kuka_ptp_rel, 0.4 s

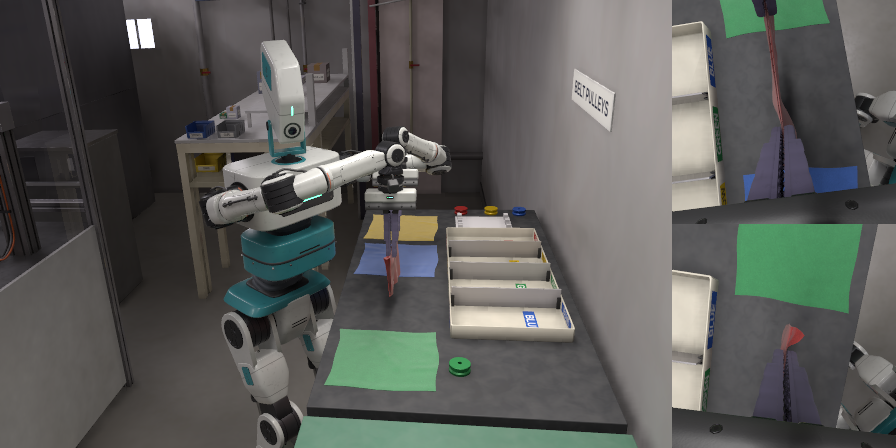R joints 109 5 -87 79 -77 102 128, 448 15 193, 6 -8 -99, -80 -60 0, 3. L joints 88 55 -54 133 -76 98 28, 344 152 195, 21 -27 -94, -80 -60 0, 3. Torso joints 374. Base. Camera 1429 -1098 844, -68 64 -36, 70 72 -5

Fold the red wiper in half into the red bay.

R: PTP_REL {A1 -0.03, A2 -0.02, A3 -0.01, A4 -0.08, A5 -0.02, A6 0.00, A7 -0.06}
R: GRIP(5.6)
L: PTP_REL {A1 -0.03, A2 -0.01, A3 -0.03, A4 -0.05, A5 -0.04, A6 -0.01, A7 -0.05}
L: GRIP(0.0)
